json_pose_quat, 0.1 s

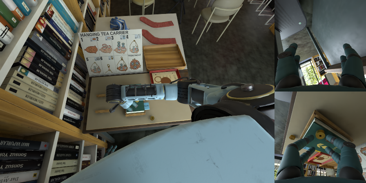R 383 -124 891, 9 -33 -94, 97 24 1, 30, tips 19 -23 131, 19 23 131, -19 22 131, -19 -22 131. L 184 86 649, 24 -71 -66, 88 -12 46, 112, tips 19 66 131, 19 -66 131, -19 -66 131, -19 66 131. Base. Head -27 60. Camera 111 -30 1530, 44 -23 -87, -46 -89 0
{"right": {"position": [0.383, -0.124, 0.891], "rotation": [0.140, 0.607, 0.775, -0.105], "gripper": 0.030, "thumb": [0.019, -0.023, 0.131], "index": [0.019, 0.023, 0.131], "middle": [-0.019, 0.022, 0.131], "ring": [-0.019, -0.022, 0.131]}, "left": {"position": [0.184, 0.086, 0.649], "rotation": [0.396, 0.739, 0.533, -0.120], "gripper": 0.112, "thumb": [0.019, 0.066, 0.131], "index": [0.019, -0.066, 0.131], "middle": [-0.019, -0.066, 0.131], "ring": [-0.019, 0.066, 0.131]}, "base": [0.000, 0.000, 0.000], "head": [-0.475, 1.051]}

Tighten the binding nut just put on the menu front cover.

{"right": {"position": [0.391, -0.119, 0.891], "rotation": [0.167, 0.321, 0.931, -0.058]}, "left": {"rotation": [0.395, 0.739, 0.533, -0.119]}, "head": [-0.474, 1.049]}
